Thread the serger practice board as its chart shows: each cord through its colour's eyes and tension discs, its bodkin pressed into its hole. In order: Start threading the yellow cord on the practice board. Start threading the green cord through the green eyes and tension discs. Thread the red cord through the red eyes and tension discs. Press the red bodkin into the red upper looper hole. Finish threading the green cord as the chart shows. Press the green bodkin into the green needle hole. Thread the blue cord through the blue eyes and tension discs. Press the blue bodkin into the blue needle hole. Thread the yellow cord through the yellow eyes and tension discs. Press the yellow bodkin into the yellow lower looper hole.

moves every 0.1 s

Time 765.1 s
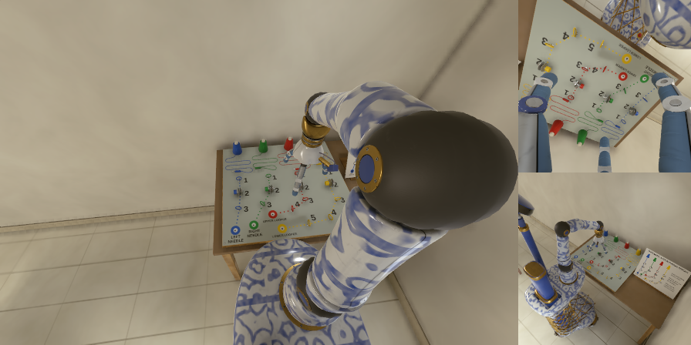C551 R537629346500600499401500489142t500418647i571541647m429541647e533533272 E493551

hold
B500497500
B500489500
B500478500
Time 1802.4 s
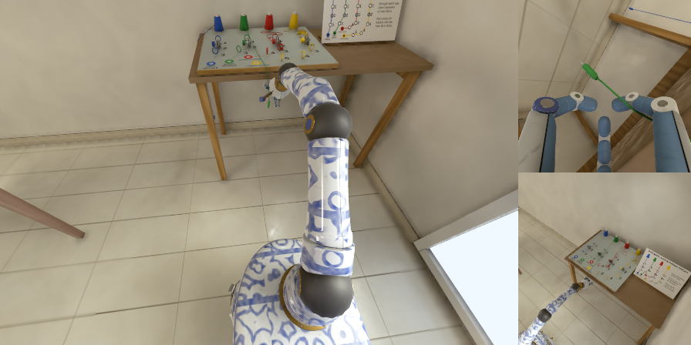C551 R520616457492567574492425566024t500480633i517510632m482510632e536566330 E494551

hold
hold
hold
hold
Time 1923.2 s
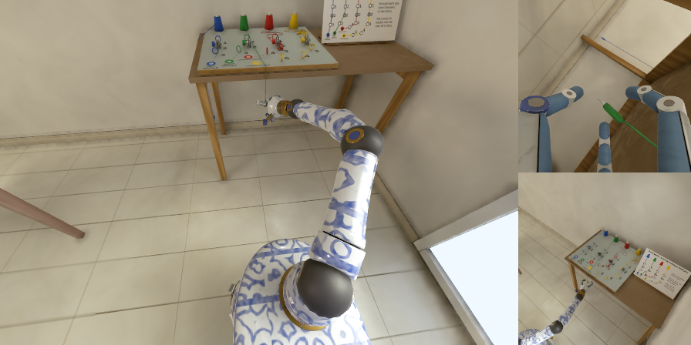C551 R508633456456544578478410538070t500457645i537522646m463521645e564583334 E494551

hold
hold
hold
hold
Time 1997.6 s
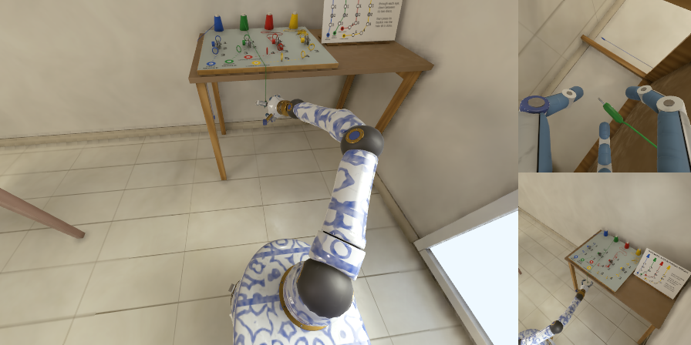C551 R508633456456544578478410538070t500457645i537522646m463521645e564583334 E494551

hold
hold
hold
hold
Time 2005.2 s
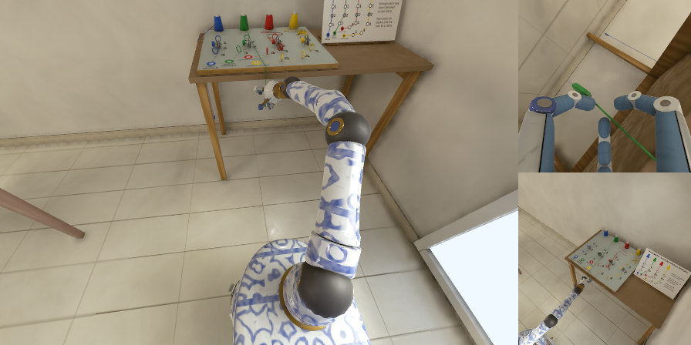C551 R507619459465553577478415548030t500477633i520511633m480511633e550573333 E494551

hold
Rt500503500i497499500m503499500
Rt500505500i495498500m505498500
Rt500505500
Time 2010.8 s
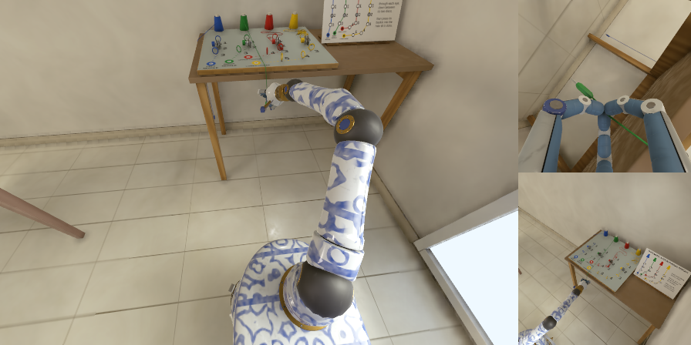C551 R509619454465553577478415548002t500490632i508504632m493504632e553569329 E494551

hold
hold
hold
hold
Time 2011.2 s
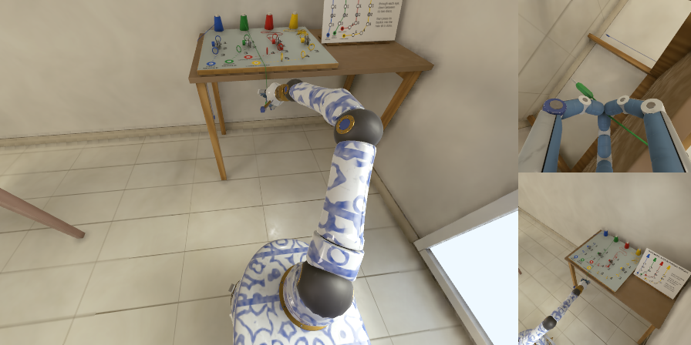C551 R509619454465553577478415548002t500490632i508504632m493504632e553569329 E494551

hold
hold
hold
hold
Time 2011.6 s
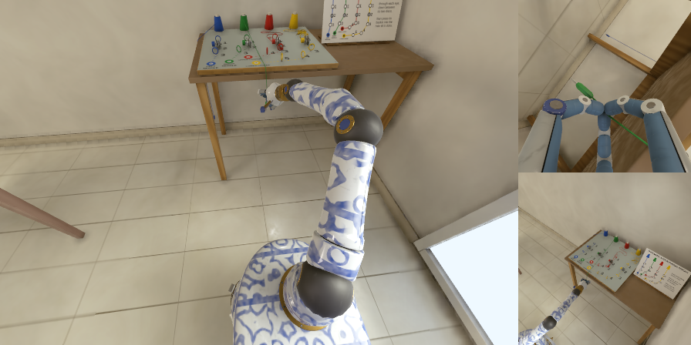C551 R509619454465553577478415548002t500490632i508504632m493504632e553569329 E494551

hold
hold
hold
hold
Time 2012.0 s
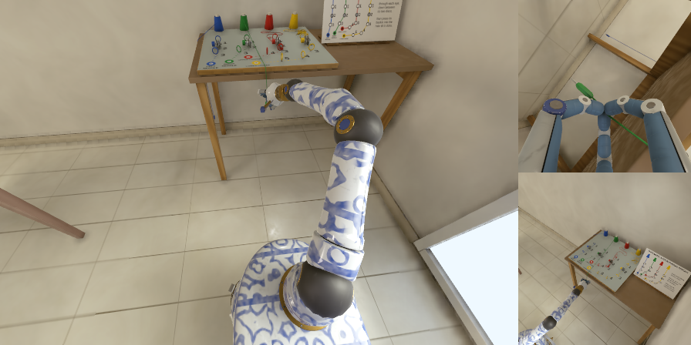C551 R509619454465553577478415548002t500490632i508504632m493504632e553569329 E494551

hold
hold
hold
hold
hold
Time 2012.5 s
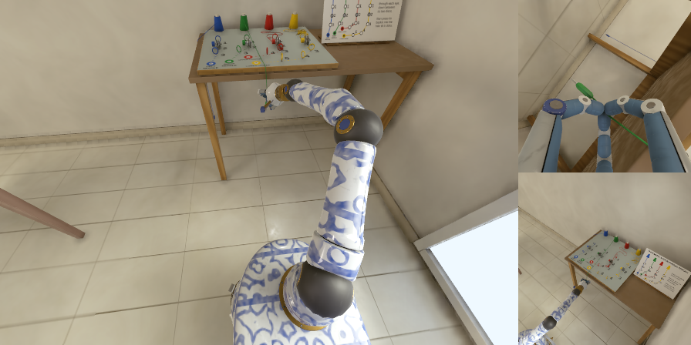C551 R509619454465553577478415548002t500490632i508504632m493504632e553569329 E494551

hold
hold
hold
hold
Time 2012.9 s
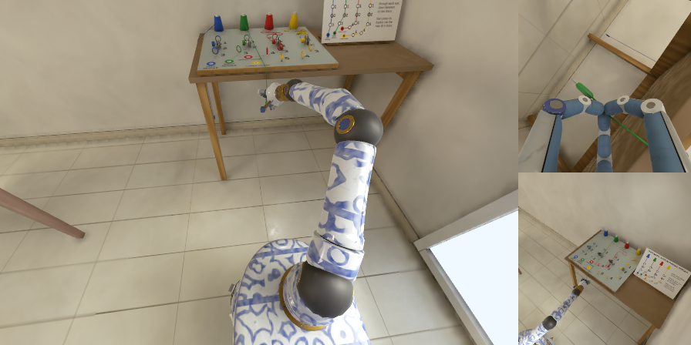C551 R509619454465553577478415548002t500490632i508504632m493504632e553569329 E494551

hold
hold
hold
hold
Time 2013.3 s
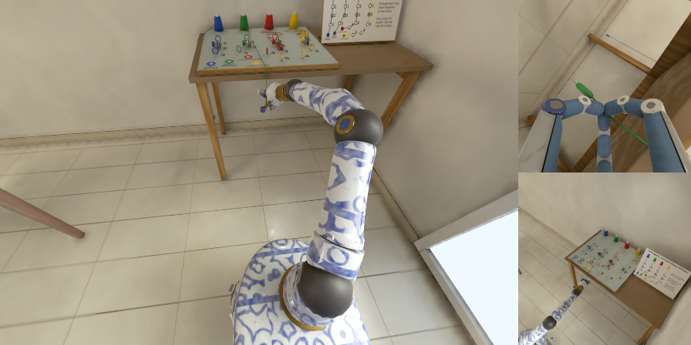C551 R509619454465553577478415548002t500490632i508504632m493504632e553569329 E494551

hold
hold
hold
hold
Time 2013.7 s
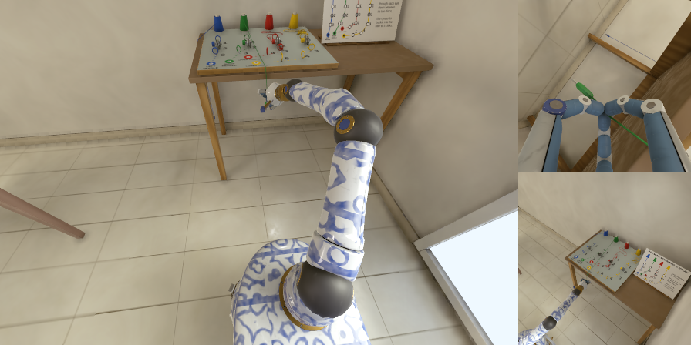C551 R509619454465553577478415548002t500490632i508504632m493504632e553569329 E494551

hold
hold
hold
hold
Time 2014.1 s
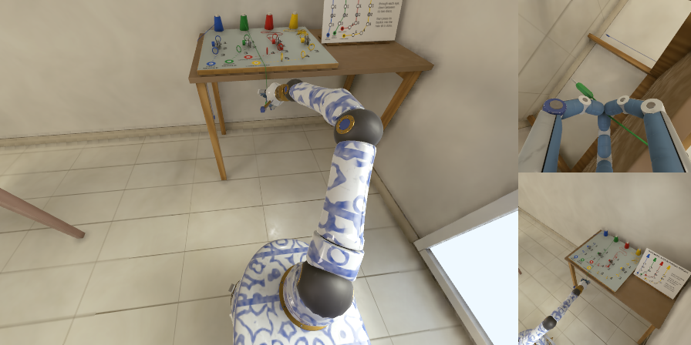C551 R509619454465553577478415548002t500490632i508504632m493504632e553569329 E494551

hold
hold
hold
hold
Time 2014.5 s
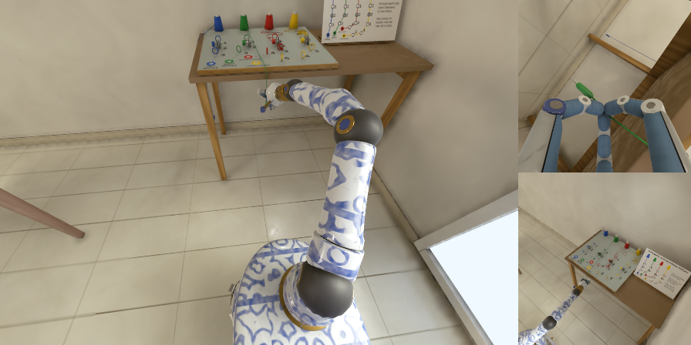C551 R509619454465553577478415548002t500490632i508504632m493504632e553569329 E494551

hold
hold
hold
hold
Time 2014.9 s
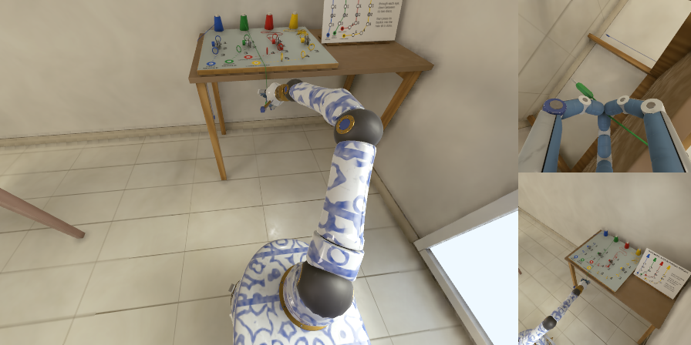C551 R509619454465553577478415548002t500490632i508504632m493504632e553569329 E494551

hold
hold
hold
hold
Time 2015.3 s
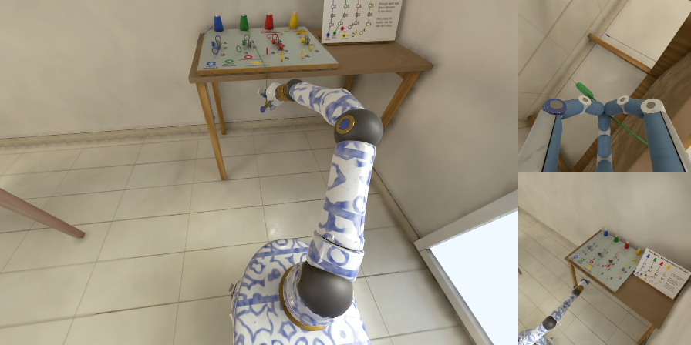C551 R509619454465553577478415548002t500490632i508504632m493504632e553569329 E494551

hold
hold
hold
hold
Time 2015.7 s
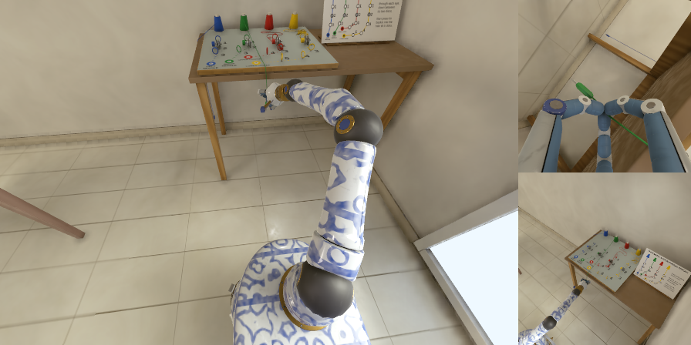C551 R509619454465553577478415548002t500490632i508504632m493504632e553569329 E494551

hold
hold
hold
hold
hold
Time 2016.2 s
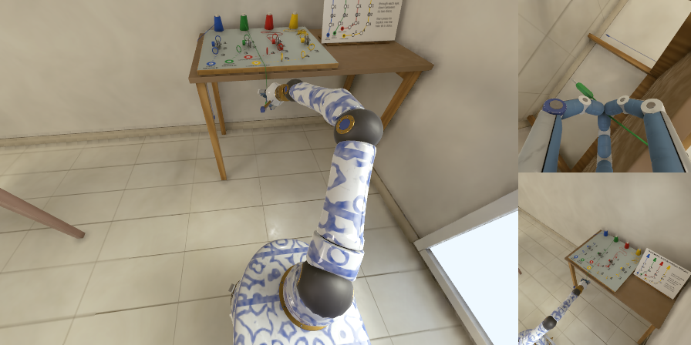C551 R509619454465553577478415548002t500490632i508504632m493504632e553569329 E494551

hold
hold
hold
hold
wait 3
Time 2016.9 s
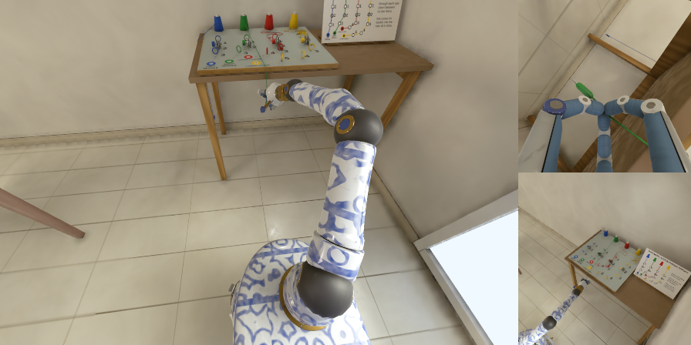C551 R509619454465553577478415548002t500490632i508504632m493504632e553569329 E494551

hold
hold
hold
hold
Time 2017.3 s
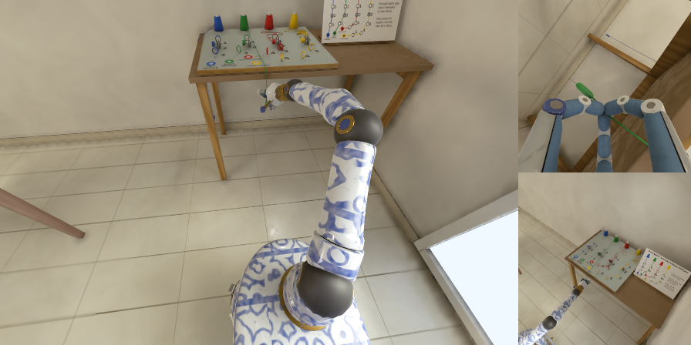C551 R509619454465553577478415548002t500490632i508504632m493504632e553569329 E494551

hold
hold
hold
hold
